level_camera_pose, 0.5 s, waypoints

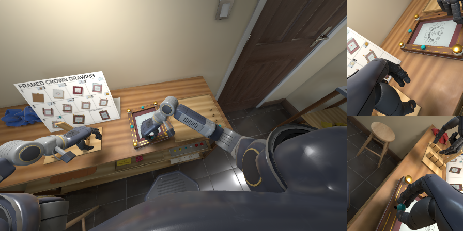R -118 592 242, 1 100 0, -94 1 -33, 11, tips 15 32 124, 24 57 126, 6 58 126, -10 42 59, -22 41 53. L -379 538 192, 0 100 0, -30 0 -96, 34, tips 15 -22 124, 24 -71 126, 6 -71 125, -10 -40 66, -21 -39 60. Base. Head -13 57. Camera 1469, 0 84 54, 100 0 0
R471648310501600500406501467011t500500500i500500500m500500500r500500500l500500500 L405634298500600500470500404034t500500500i500500500m500500500r500500500l500500500 B500500500 E500500

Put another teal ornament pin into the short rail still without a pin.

R468651310500600500406500467000t500507498i499496499m500496498r501499501 L405634298501600500471500404034m500501500
